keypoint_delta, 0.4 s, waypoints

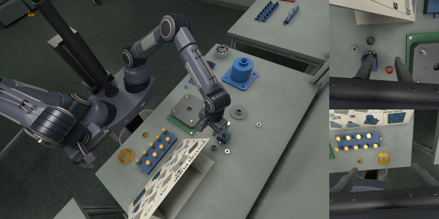R -322 512 166, 0 100 0, -66 0 -75, 110. L 72 708 299, -7 100 -5, -64 -1 76, 45. Base. Camera 1649, -17 84 51, 98 19 0

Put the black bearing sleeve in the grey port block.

R500500500499500500499500500 L522585451521501520463499492 B500500500
